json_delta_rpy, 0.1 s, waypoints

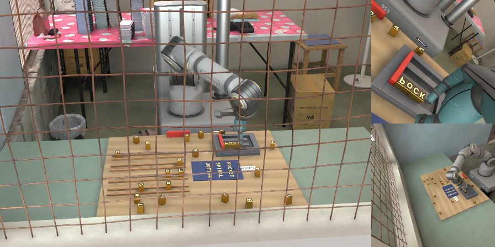R 439 141 81, 3 2 -100, -98 20 -2, 12, tips 12 22 104, 13 57 105, 6 37 58. Base. Camera 1625 -118 743, -89 7 -45, 8 100 -1

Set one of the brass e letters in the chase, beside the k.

{"arm": {"position": {"x": 44.3, "y": -4.8, "z": 1.8}, "rotation": {"roll": 1.3, "pitch": -3.9, "yaw": -13.7}, "grip": 0.17, "thumb": {"thumb_x": 0.0, "thumb_y": -0.6, "thumb_z": 0.0}, "index": {"index_x": 0.0, "index_y": 0.9, "index_z": 0.0}, "middle": {"middle_x": -1.0, "middle_y": -2.0, "middle_z": 3.2}}, "base": {"forward": 0.0, "left": 0.8, "turn_left": 0.0}}
